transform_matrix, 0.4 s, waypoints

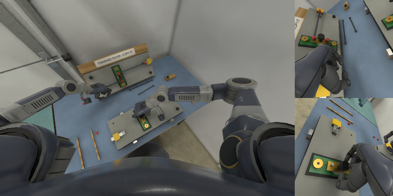R 317 36 76, 1 -1 -100, -22 98 -1, 19, tips 17 23 107, 17 71 108, 7 43 74, -10 40 66, -21 39 59. L 441 281 109, 0 0 -100, -71 71 0, 8, tips 17 -31 106, 18 -64 108, 6 -43 74, -10 -40 66, -22 -39 59. Base. Head 0 60. Camera 100 2 692, 50 0 -87, 0 -100 0
right matrix: -0.976 -0.216 0.008 0.317 -0.216 0.976 -0.011 0.036 -0.006 -0.013 -1.000 0.076; gripper: 0.019; thumb: 0.017 0.023 0.107; index: 0.017 0.071 0.108; middle: 0.007 0.043 0.074; ring: -0.010 0.040 0.066; little: -0.021 0.039 0.059
left matrix: -0.707 -0.707 -0.003 0.441 -0.707 0.707 0.002 0.281 0.001 0.003 -1.000 0.109; gripper: 0.008; thumb: 0.017 -0.031 0.106; index: 0.018 -0.064 0.108; middle: 0.006 -0.043 0.074; ring: -0.010 -0.040 0.066; little: -0.022 -0.039 0.059
base: 0.000 0.000 0.000
head: 0.001 1.049

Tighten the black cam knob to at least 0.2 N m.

right matrix: -0.549 -0.836 0.003 0.316 -0.836 0.549 -0.002 0.039 0.000 -0.004 -1.000 0.076; index: 0.017 0.070 0.108; middle: 0.007 0.044 0.074
left matrix: -0.707 -0.707 -0.003 0.441 -0.707 0.707 0.001 0.281 0.001 0.002 -1.000 0.109; gripper: 0.007; little: -0.021 -0.039 0.059
head: 0.002 1.047
